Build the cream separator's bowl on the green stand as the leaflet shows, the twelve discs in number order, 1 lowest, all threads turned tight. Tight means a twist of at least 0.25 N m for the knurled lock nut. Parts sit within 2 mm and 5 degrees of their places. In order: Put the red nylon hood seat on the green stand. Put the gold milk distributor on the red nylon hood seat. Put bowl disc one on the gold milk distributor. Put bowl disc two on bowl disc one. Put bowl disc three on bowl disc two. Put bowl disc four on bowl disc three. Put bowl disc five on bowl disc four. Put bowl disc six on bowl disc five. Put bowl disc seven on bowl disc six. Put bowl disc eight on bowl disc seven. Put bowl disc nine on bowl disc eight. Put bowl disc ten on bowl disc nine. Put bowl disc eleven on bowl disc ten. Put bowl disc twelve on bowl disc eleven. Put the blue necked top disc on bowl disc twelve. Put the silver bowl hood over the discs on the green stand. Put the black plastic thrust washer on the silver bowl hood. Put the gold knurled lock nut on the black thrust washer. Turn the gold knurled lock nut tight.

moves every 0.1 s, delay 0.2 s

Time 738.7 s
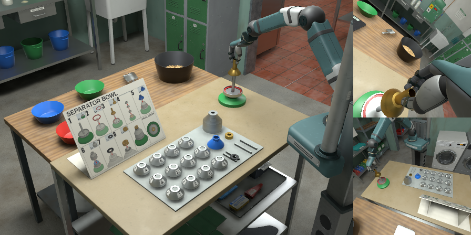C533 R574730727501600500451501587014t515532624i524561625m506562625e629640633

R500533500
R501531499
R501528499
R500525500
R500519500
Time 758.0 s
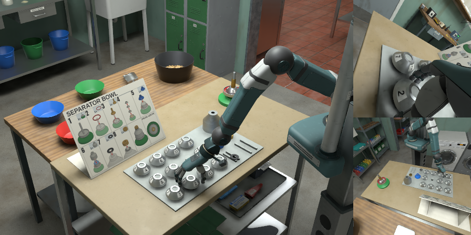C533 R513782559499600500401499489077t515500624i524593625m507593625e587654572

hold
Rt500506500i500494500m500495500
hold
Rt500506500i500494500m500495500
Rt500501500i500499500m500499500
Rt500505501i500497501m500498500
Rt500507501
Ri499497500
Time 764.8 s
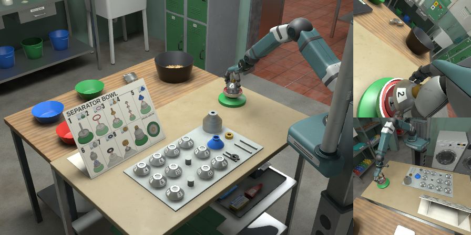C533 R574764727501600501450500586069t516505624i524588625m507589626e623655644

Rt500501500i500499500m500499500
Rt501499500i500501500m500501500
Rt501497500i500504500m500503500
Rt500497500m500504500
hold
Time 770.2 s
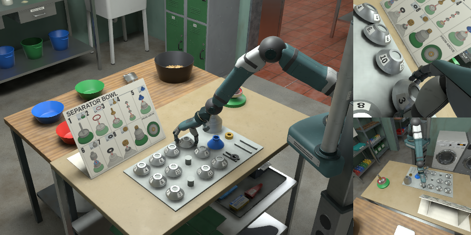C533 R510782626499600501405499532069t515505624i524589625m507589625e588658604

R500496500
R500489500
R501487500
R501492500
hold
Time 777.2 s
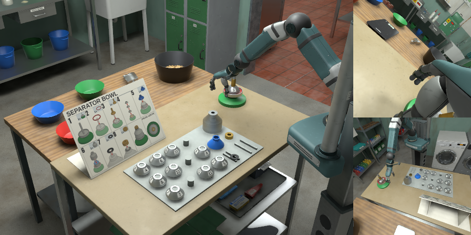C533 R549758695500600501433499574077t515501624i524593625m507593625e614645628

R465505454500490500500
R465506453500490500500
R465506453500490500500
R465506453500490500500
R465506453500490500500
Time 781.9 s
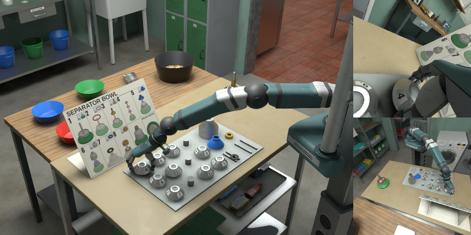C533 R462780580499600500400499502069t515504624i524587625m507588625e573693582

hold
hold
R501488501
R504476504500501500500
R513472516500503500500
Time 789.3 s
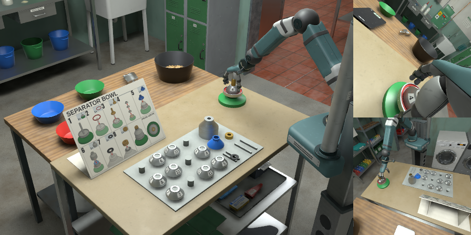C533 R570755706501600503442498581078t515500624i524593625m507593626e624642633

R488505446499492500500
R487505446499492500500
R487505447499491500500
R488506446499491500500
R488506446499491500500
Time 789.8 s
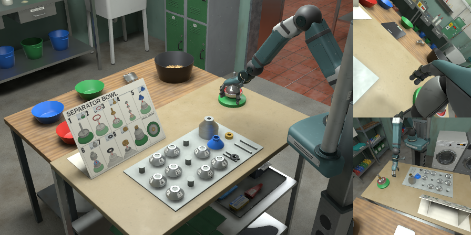C533 R563758675501600502429499571078t515500624i524593625m507593626e621634619

R487507446499490500500
R487507446500489500500
R487508446500489500500
R488508446499489500500
R488508446499489500500
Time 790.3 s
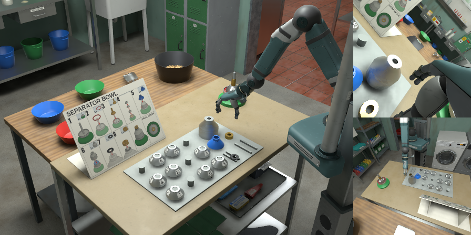C533 R557761650500600502418499558078t515500624i524593625m507593626e618631611

R488509446499488500500
R487510445499488500500
R487510445499488501500
R488511446499487501500
R489511446499487500500
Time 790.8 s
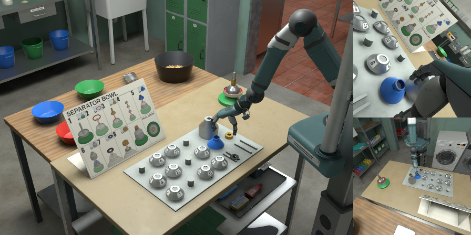C533 R551766620499600501407499537078t515500624i524593625m507593626e610632599

R488511447499487500500
R489511449499488500500
R491509459499491500500
R494506471499494500500
R497503484500497501500
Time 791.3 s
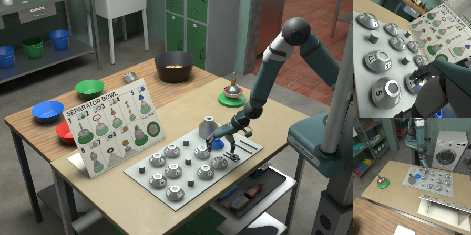C533 R545772594500600501401499515078t515500624i524593625m507593626e602636589

R499500493500499501500
R500500498
hold
R500502500
R501510500
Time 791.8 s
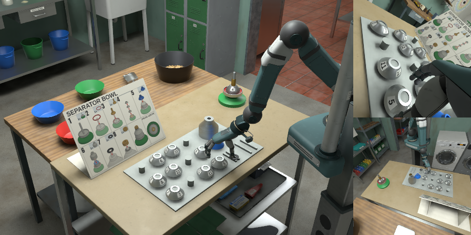C533 R544773590499600500401499513078t515500624i524593625m507593626e601637587

R501518500
R500520500500500500500
R500517500
R501511500
R501505500
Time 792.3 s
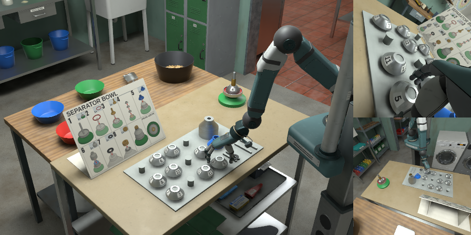C533 R544781590499600500401499513078t515500624i524593625m507593626e595643588

hold
hold
hold
R500499500
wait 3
Rt500506500i500493500m500495499
Rm500495499
Rt500506500i500494500m500495500
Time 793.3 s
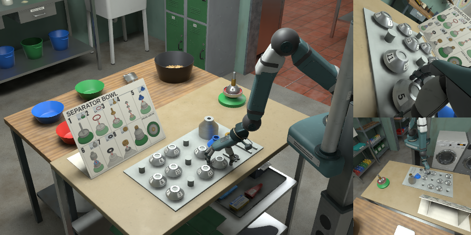C533 R544782590499600500401499513076t515501624i524592625m507592625e594644588

Rt500501500i500499500m500499500
Rt500505500i499497500m500498500
Rt500507500
Ri499496500m500497500
hold
R500496500i500495500
R500488500
R501487500
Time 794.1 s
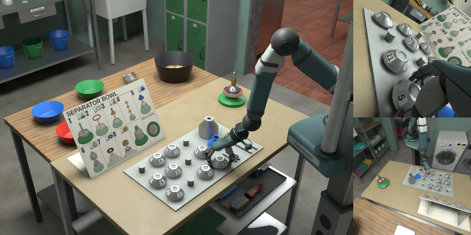C533 R544782590499600500401499513068t515505624i524588625m507589625e595643588

R501493500
hold
hold
hold
R501488501
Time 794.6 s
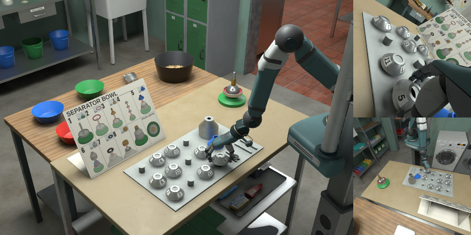C533 R544778590499600500401499513068t515505624i524587625m507588625e597641587

R501476505500501500500
R504471520500505500500
R508473536500509500500
R510476546500511500500
R511479550500512500500
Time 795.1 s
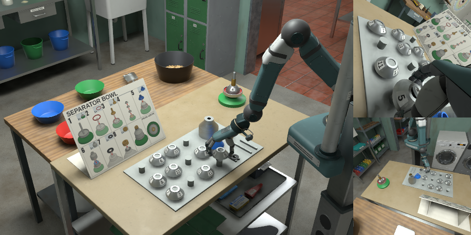C533 R545770594499600500401499516068t515505624i524587625m507588625e604635588

R511481552500513499500
R511481553500513499500
R511481554501512500500
R512481553501512500500
R512481553501512500500
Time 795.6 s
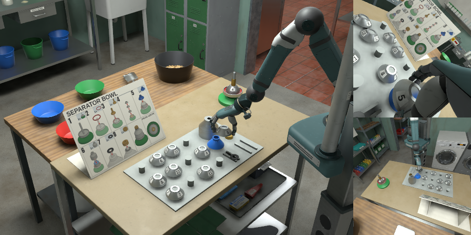C533 R551757622499600500408499540068t515505624i524587625m507588625e618627598

R512481554501511500500
R512482554501511500500
R512484554500511500500
R512485554500511500500
R512486555501510500500
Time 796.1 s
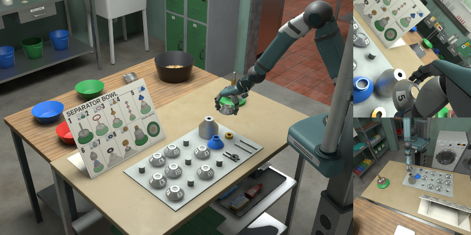C533 R557748649499600501419499558068t515505624i524587625m507588625e626625604

R513488555501510500500
R513489554501509500500
R513491555501509499500
R513493555500509499500
R513494555500508500500
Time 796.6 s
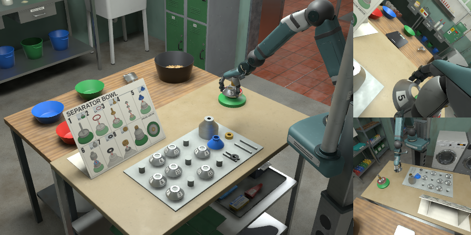C533 R563741677500600502431499572068t515505624i524587625m507588625e628627613

R513496555501508500500
R513498555501507500500
R513501554501507500500
R512503553501507500500
R512504550501506500500
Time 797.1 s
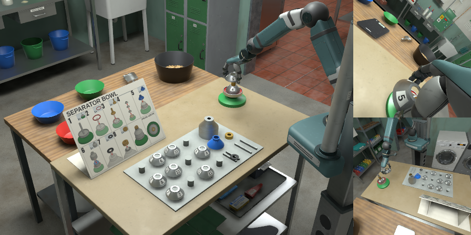C533 R569739706501600501442500582068t515505624i524587625m507588625e628635627

R510505540501505500500
R507504528501503500500
R504502515
Rt501507501
hold
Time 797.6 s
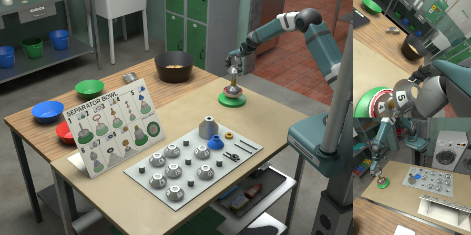C533 R574741727501600502450499586068t515505624i524587625m507588625e627644636

hold
R500512500
R500525500
R499535499
R499537499
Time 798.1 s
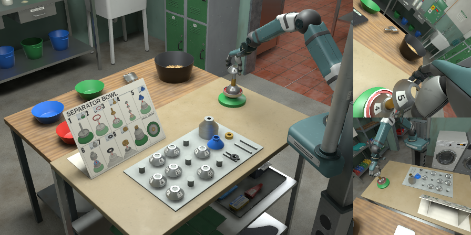C533 R574744727501600502450499586068t515505625i524587625m507588625e627646638

R500531499
R501523500
R501518500
R500516500
R500511500
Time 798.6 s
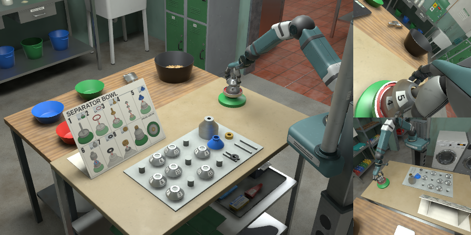C533 R574759727501600502450499586068t515505625i524587625m507588625e624653642

hold
hold
hold
Rt500503500i500498500m500499500
R500500500499500500500t500501500i500499500m500499500
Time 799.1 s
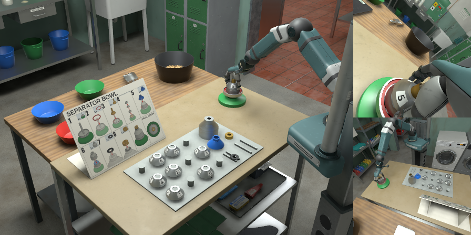C533 R574764727501600502450499586068t515505625i524587625m507588625e624655644

Rt500498500i500502500m500502500
R500500500500500500500t500496500i500504500m500504500
hold
Rt500499500i500505500m500503500
Ri500503500
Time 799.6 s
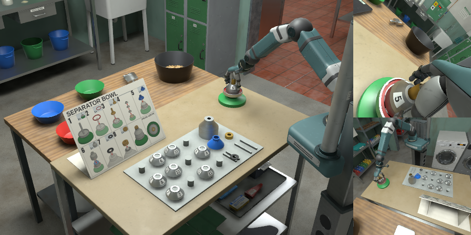C533 R574764727501600502450499586075t515501625i524591625m507592625e623655644

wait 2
Ri499500500
R500493500
R500482500
R494476492500499500500
R484479478500496500500
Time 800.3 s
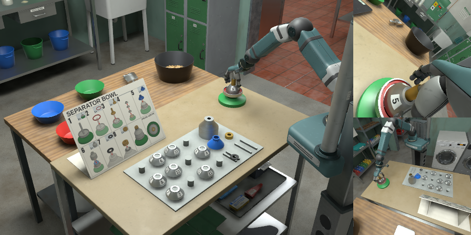C533 R574761727501600502450499586077t515501624i523593625m507593625e624653643

R476486466500493500500
R471495460500492500500
R469500457499492500500
R468503456499491500500
R467503455500491500500
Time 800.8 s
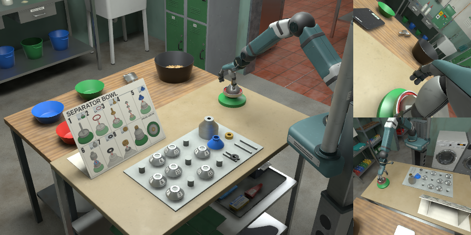C533 R562755710501600502440499580077t515501624i523593625m507593625e620645634

R467503455500491500500
R467503456500491500500
R467504455499491500500
R467505455499491500500
R468505455500491500500
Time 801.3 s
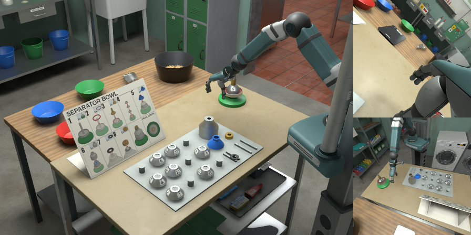C533 R546756689501600502428499570077t515501624i523593625m507593625e614643626

R468505455500490501500
R468505455500490500500
R468506455499491500500
R467506455499491501500
R467506455500491501500
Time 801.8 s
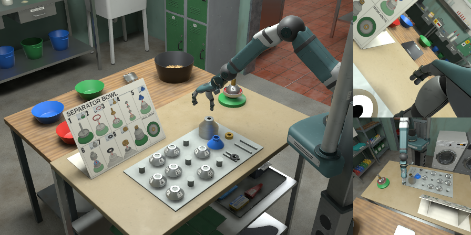C533 R528760664500600501416500555077t515501624i523593625m507593625e605644616

R468506455500490500500
R469509454500491500500
R468512454499491501500t508499500
R469515454499492501500t513500501
R469517454499492501500t518503502
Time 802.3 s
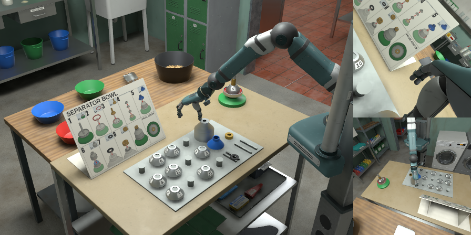C533 R512761643500600501408500540078t503500623i523593625m507593625e598647609

R468520454500492502500t521504502
R467523454500493503500t523507502
R466516456500493504500t507503500
R470508456500493503500t496500500
R471507457500493502500t493499500
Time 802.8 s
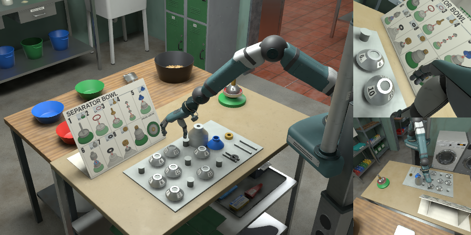C533 R493768617501600501403501523076t522502624i523593625m507593625e587657598

R470510458500493501500
R473509463500494501500
R481506472499496501500
R489503483499498501500
R496502492
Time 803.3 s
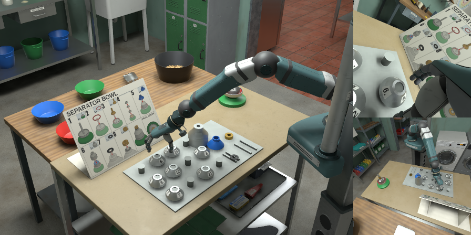C533 R479772598499600500401499512077t516501624i523593625m507593625e580668589

hold
hold
R500499500
R500505499
R500514498500499500500
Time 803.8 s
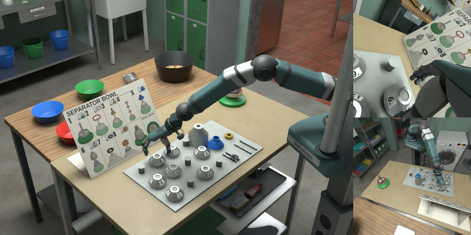C533 R478773596499600500401499511077t516501624i523593625m507593625e579670588

R500519498
R500519499
R500514500
R501507500
R501502500
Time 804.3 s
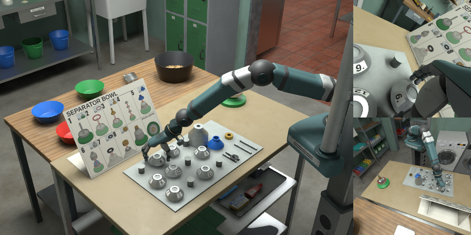C533 R478781595499600500401499510077t516501624i523593625m507593625e577674588

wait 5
Rt500507500i500493500m500495500
hold
Ri500493500m500495500
Rt499501500i500498500m500499500
R500500500t500505501i500497501m500498500
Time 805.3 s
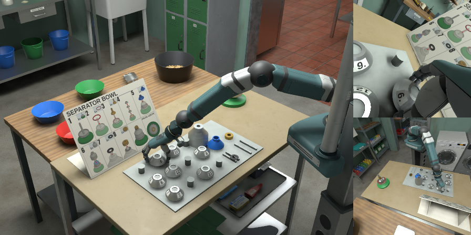C533 R478782595499600500401499511069t516505624i523589625m507590625e577676588

Rt500507501i500497501
hold
Ri500496500m500498500
R500497501m500497500
R500489501
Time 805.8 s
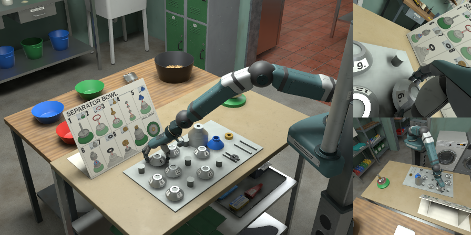C533 R478782595499600500401499511068t515505625i524588626m507589625e577676588

R500487500
R501492500
hold
hold
hold
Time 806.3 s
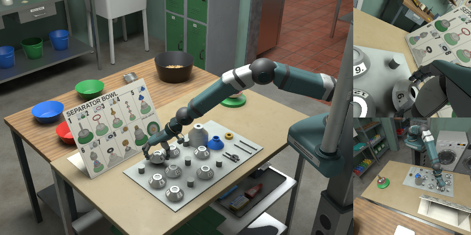C533 R478778595499600500401499511068t515505625i524588625m507589625e578673588

R501488501500500500500
R503476504500501500500
R512472517500503500500
R522475530500505500500
R528478538500507500500
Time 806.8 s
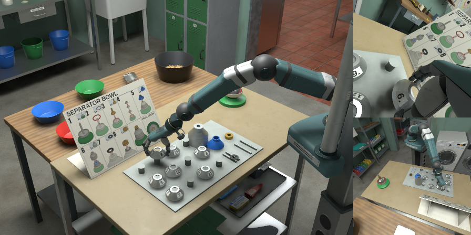C533 R480770598499600500401499512068t515505625i524588625m507589625e581666589

R530481542500508499500
R530483543500508499500
R530483543500508499500t501507500m500498500
R531483543500508500500
R531482544500508500500
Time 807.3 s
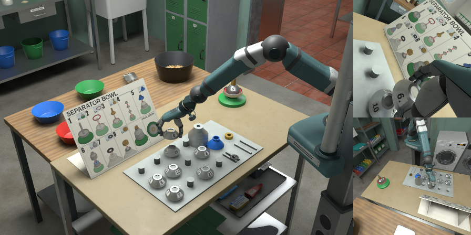C533 R494761617499600500403499525068t515505625i524588625m507589625e588654596

R531483544500508499500
R531483544500509499500
R531484544500509500500
R531484544500509500500
R531485544500509499500
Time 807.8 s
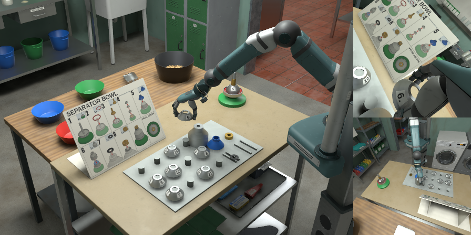C533 R510752639499600500408499540068t516505625i524588625m507589625e599643604

R532486545500509499500
R532487545500510500500
R532488545500510500500
R532490545500509499500
R532490546501509500500
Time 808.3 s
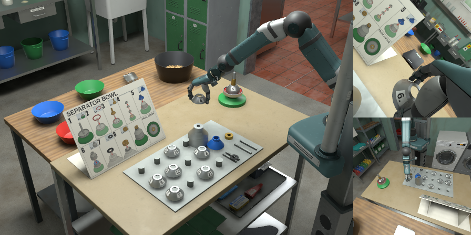C533 R527744662499600500417499556068t516505625i524588625m507589625e610637611

R533491546501510500500
R534492546500510500500
R533494546500510500500
R533495546500510500500
R533497546500509499500
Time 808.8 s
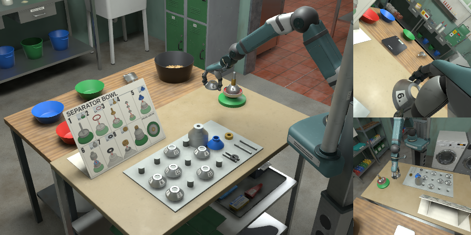C533 R544740686499600501428499570068t516505625i524588625m507589625e618635618

R533498545500509499500
R533500545500509500500
R534501545501509500500
R533503545501509500500
R531504543500508500500
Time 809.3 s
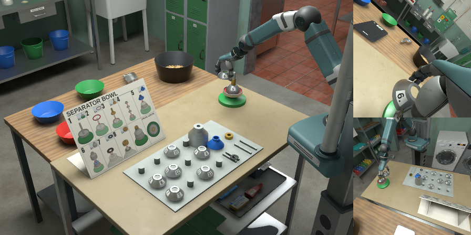C533 R563739712500600500443500582068t516505625i524588625m507589625e624639629

R525504534500507500500
R518503523501505500500
R510501512
hold
R501500501
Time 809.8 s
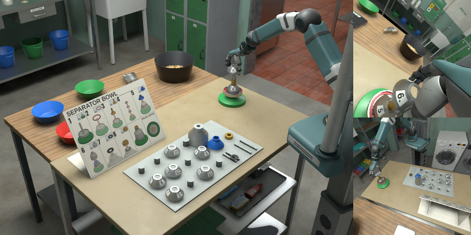C533 R574741727500600501452499588068t516505625i524588625m507589625e628644636

R501500500
R501501500
R500508500
R500518499
R499527500499500500500
R500531500
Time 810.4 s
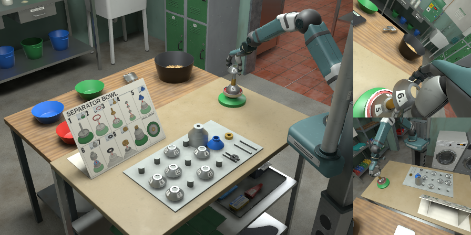C533 R574743727500600501452499588068t516505625i524588625m507589625e627645637

R500529500
R500525499
R500519500
R500515500
R500514500
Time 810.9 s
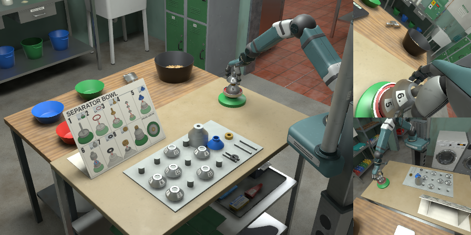C533 R574758727500600500452500588068t516505625i524588625m507589625e624652642

R500514500
R500509500
Rt502506500i499496500
hold
hold
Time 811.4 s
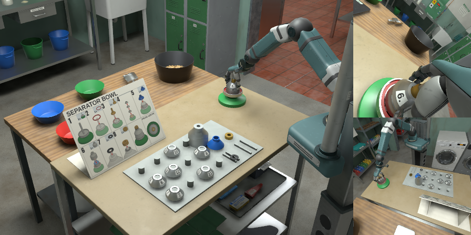C533 R574764727500600500452500588068t516505625i524588625m507589625e624655644

Rt500505500i499497500m500498500
Rt500502500i500499500m500499500
Rt499499500i500501500m500501500
Rt500497500i500503500m500504500
Rt500497500i500503500
hold
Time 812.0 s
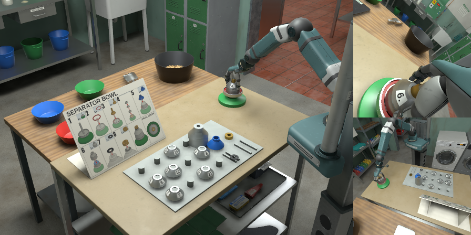C533 R574764727500600500452500588070t517504625i523589625m507590625e624655644

Rt499498500i500502500
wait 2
Rt499500500
R501498500
R501489500
R499479497
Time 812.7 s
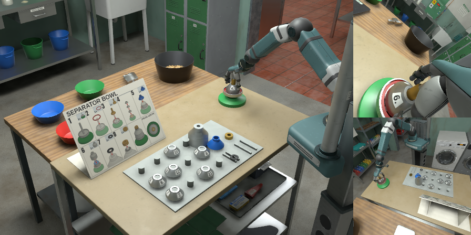C533 R574763727500600500452500588077t516501625i523592625m507593625e624655644

R493477483500498500500
R486483467500495500500
R482493456500493500500
R480501452500492500500
R479505451500492500500
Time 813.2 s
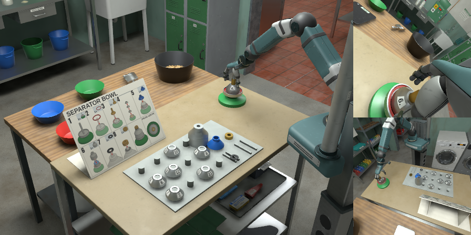C533 R569755715500600501447499585076t516501625i523592625m507593625e623645636

R478506450499492500500
R478506449499491500500
R478505450500491500500
R478505450500491500500
R478505449499490500500
